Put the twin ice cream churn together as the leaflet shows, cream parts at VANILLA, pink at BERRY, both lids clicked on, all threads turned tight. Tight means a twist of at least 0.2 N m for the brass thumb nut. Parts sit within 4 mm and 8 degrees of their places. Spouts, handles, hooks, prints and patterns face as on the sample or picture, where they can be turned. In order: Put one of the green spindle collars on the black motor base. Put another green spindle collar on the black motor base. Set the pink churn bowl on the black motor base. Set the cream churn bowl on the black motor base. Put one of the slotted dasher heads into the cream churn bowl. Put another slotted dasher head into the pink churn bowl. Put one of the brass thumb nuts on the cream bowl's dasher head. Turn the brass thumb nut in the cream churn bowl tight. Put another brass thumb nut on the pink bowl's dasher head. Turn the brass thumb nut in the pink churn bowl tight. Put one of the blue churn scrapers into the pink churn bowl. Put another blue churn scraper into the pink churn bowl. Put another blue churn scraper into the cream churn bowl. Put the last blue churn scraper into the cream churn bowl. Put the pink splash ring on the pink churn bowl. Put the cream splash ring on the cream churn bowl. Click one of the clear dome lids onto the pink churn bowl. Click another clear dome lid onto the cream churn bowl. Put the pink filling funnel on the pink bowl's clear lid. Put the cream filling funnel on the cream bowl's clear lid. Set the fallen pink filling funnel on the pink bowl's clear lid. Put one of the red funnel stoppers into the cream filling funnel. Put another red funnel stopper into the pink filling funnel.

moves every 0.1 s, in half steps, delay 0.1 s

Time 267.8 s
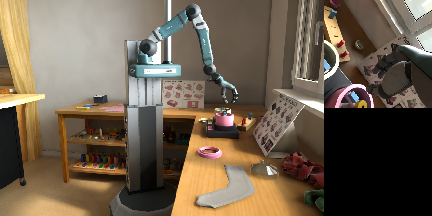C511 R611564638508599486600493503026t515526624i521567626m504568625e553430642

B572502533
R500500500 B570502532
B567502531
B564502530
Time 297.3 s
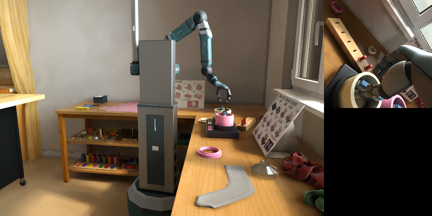C511 R607569681499599485596496471026t515526624i521567625m505567625e567431699

B485500499
R500500497 B476500499
B468500499
B461500498
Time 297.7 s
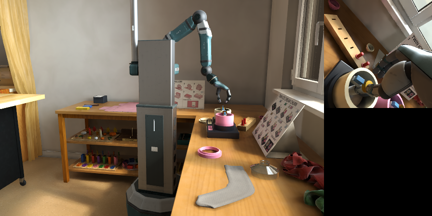C511 R605569673499599485595496470026t515526624i521567625m505567625e564431690

B455500498
B449500497
B443500496
B438500495
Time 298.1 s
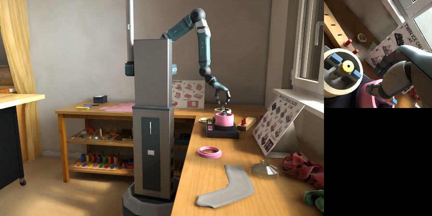C511 R598569653499599485595496470026t515526624i521567625m505567625e557431669

B434500495
B432500495
B429500495
B428500495
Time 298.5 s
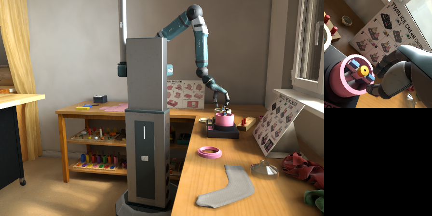C511 R589569624499599485595496468026t515526624i521567625m505567625e547431641

B428500494
B429501494
B430501494
B432500496
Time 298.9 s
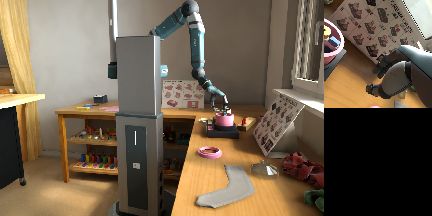C511 R578569593499599485594496466026t515526624i521567625m505567625e537431610

B436500497
B440500496
B446500496
B452500497
